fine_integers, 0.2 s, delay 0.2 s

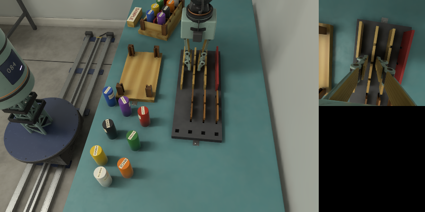R 970 57 35, 0 0 -100, 100 2 0, 27. Camera 968 -684 775, -13 56 -82, 99 14 -5
97018,5679,3502,-21957,-22432,-4,2672

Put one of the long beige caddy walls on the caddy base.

97016,5672,3449,-21966,-22445,-27,0
